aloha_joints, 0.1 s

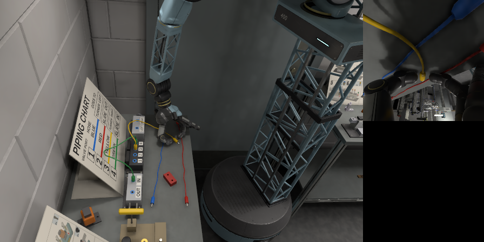R joints 13 87 -7 88 55 38 95, 568 -64 6, -18 46 -87, -95 -30 3, 24, tips 0 -25 157, 30 124 157, 0 22 160, -30 124 158. Torso joints 956. Camera 958 721 955, -34 -65 -68, -92 38 9
[0.235, 1.520, -0.114, 1.528, 0.952, 0.665, 1.659, 0.16, 0.000, -0.025, 0.157, 0.030, 0.124, 0.157, 0.000, 0.022, 0.160, -0.030, 0.124, 0.158, 0.956]

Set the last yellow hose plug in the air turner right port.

[0.249, 1.524, -0.103, 1.527, 0.956, 0.658, 1.634, 0.15, 0.000, -0.024, 0.158, 0.030, 0.123, 0.158, 0.000, 0.022, 0.160, -0.030, 0.125, 0.158, 0.956]
